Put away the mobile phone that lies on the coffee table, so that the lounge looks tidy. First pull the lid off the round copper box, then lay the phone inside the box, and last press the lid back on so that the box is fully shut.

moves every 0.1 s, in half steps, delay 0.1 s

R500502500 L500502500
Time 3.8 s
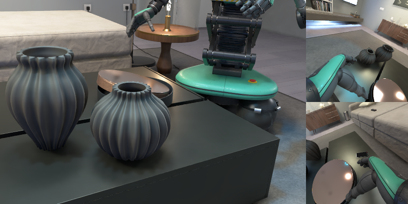C522 R491574658506566425402519508096t515488623i521606624m504606625r487607622l472604602e555502755 L582531566424564509505491599096t515512623i521394624m504394625r487393622l472396602e675545634

R497504496500500498500 L492508501502498502500
R492506489501502496500 L483518505506496501500
R486512478502504491500 L465538510514492501500
R480516467504504487500 L446554516521488504500
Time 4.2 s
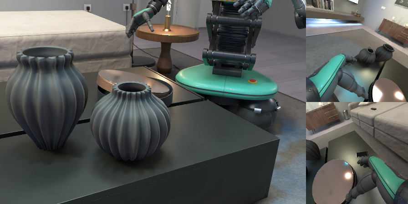C522 R490575657507566426403521509096t515488623i521606624m504606625r487607622l472604602e553503755 L580534566423563510503488599096t515512623i521394624m504394625r487393622l472396602e673546635

R474520458503506485500 L433568521525486505500
R469522453503506483500 L425574522527484505500e453510509
R469522453505506483500 L423576522530484507500e471498487
R469522453505506483500 L423574522530484507500e482492469
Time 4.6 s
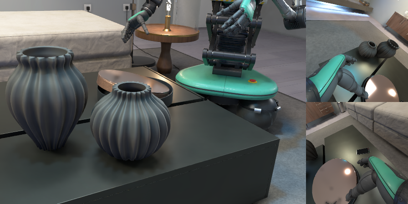C522 R485578648512567427406531513096t515488623i521606624m504606625r487607622l472604602e541510752 L566547571420558513494470595096t515512623i521394624m504394625r487393622l472396602e664549638

R471522453505508483500 L425574522530484507500e481488463
R471522453505508483500 L425576524529482505500e477486462
R469520453505506483500 L425574524529482505500e470484461
R469522455505506481500 L427576522530484507500e455490476
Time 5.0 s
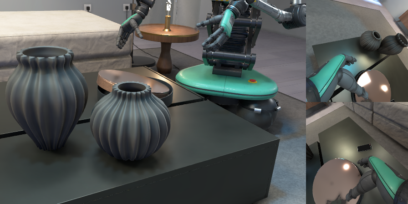C522 R479583639517568428411542519096t515488623i521606624m504606625r487607622l472604602e526516745 L550562576415551515485450585096t515512623i521394624m504394625r487393622l472396602e659547632

R469522453505506483500 L427576522532484506500e438498497
R471522453505506483500 L425576524532482506500e427500513
R469520453505506483500 L423576524530482507500e423496514
R469522455505508483500 L423576524530484507500e430484495
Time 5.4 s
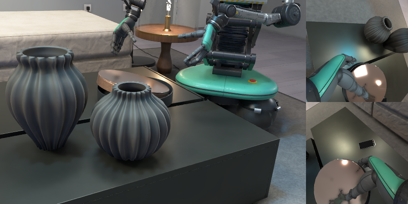C522 R472587628523567430420554525096t515488623i521606624m504606625r487607622l472604602e511521732 L532579581411543515478430568096t515512623i521394624m504394625r487393622l472396602e644546631

R469520455505508483500 L425574524529484505500e436474473
R472520456505506483500 L429570523527484505500e439464465
R477516464504504487500 L442558519523486504500e444466472
R483512475502504491500 L459540512517490503500e456470480
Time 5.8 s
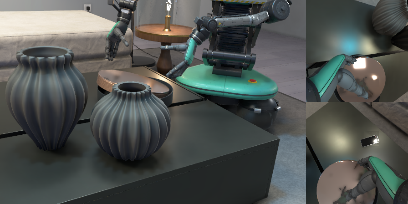C522 R467591620528566431427561530096t515488623i521606624m504606625r487607622l472604602e504524724 L519592585408537513475419552096t515512623i521394624m504394625r487393622l472396602e634541627

R492508487501502494500 L477524506510494500500e473482487
hold
hold
hold
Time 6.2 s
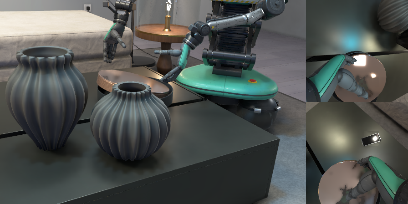C522 R465592617529566431430564531096t515488623i521606624m504606625r487607622l472604602e502524719 L515596586407536512473415546096t515512623i521394624m504394625r487393622l472396602e627537625

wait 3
R500504500 L498504498
R500506500
hold
hold
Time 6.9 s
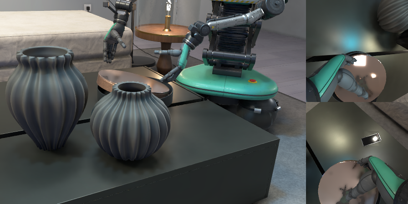C522 R465592617529566431429564531096t515488623i521606624m504606625r487607622l472604602e502525719 L514596586408536512473416546096t515512623i521394624m504394625r487393622l472396602e627537625

L500504500
R501508496 L500510500
R503516493 L500518498e501494492
R504526489e496502489 L502528498e497488486
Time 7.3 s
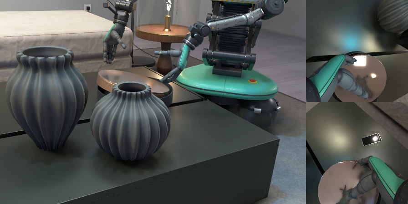C522 R466593617529566431429564531096t515488623i521606624m504606625r487607622l472604602e502525719 L515597586408536512473416546096t515512623i521394624m504394625r487393622l472396602e627537625

R504532489502500500500 L501532496e493486485
R502528489 L502530498e492488489
R503522493 L501524496e495492493
R501512496 Le499496494
